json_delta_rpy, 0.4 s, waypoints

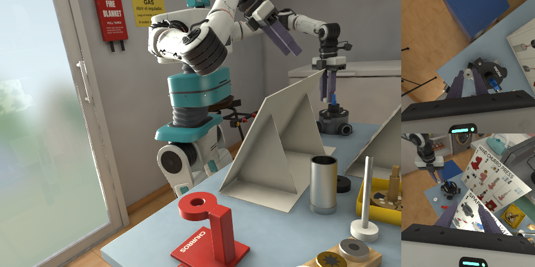R 415 -106 333, 54 33 -78, 53 -85 0, 64. L 502 205 112, -1 0 -100, 73 -68 0, 27. Base. Camera 564 -1017 386, -46 84 -31, 89 44 -12

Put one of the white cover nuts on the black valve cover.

{"right": {"position": {"x": 0.1, "y": 0.1, "z": 0.0}}, "left": {"position": {"x": 40.2, "y": -12.3, "z": 4.1}, "rotation": {"roll": 0.2, "pitch": -0.6, "yaw": 12.3}, "grip": 0.17}}
